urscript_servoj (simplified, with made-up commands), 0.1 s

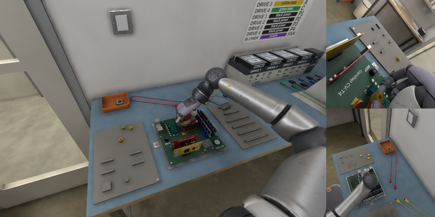R joints 154 85 34 100 129 81 115, 406 -301 57, 0 0 -100, 22 98 0, 4, tips 14 27 90, 17 49 92, 6 38 53, -9 36 47. Torso joints 652. Base. Head -30 42. Camera 123 -44 476, 64 -37 -67, -50 -87 0
servoj([2.6856, 1.4849, 0.5999, 1.7533, 2.2559, 1.4119, 2.0138])
rq_move(243)
set_thumb([0.014, 0.027, 0.090])
set_index([0.017, 0.049, 0.092])
set_middle([0.006, 0.038, 0.053])
set_ring([-0.009, 0.036, 0.047])
set_torso([0.652])
set_base([0.000, 0.000, 0.0000])
set_head([-0.5248, 0.7324])

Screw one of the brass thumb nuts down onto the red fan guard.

servoj([2.6882, 1.4883, 0.6032, 1.7549, 2.2531, 1.4179, 2.0047])
rq_move(255)
set_thumb([0.016, 0.032, 0.088])
set_index([0.017, 0.043, 0.089])
set_base([0.000, 0.000, -0.0001])
set_head([-0.5269, 0.7324])
